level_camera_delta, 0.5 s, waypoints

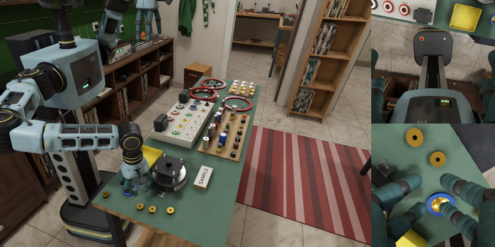R -147 597 487, 0 100 0, -86 0 -51, 18, tips 18 -19 130, 19 15 129, -19 15 129, -19 -15 129. L -130 170 852, 0 100 0, -19 0 -98, 112, tips 19 66 131, 19 -66 131, -19 -66 131, -19 66 131. Base. Camera 680, 2 56 83, 100 -3 0

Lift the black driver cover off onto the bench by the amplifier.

R571429584500570500511t500497501i500507502m500507502r500493502 L501500500 B500500500
